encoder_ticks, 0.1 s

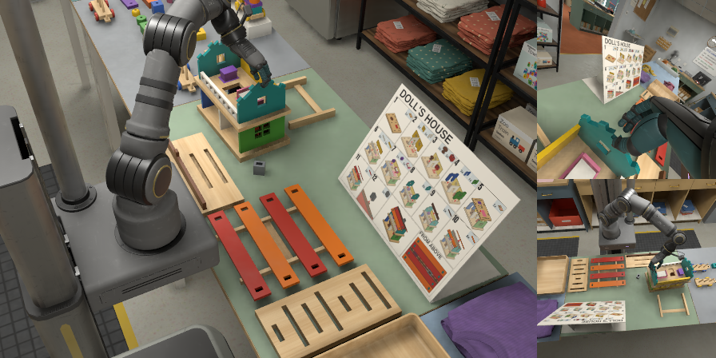R joints -40 34 13 78 -42 88 144, 447 265 236, 22 6 -97, 19 -98 -2, 17, tips 12 25 105, 20 54 105, 6 54 105. Torso joints 578. Base. Camera -86 -856 1103, 32 64 -70, 90 -44 0
1598,2430,2194,2940,1575,3044,3685,17,12,25,105,20,54,105,6,54,105,578,0,0,2048

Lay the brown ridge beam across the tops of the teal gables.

1619,2305,2221,3092,1537,2926,3566,17,12,25,105,20,55,105,6,54,105,578,0,0,2048
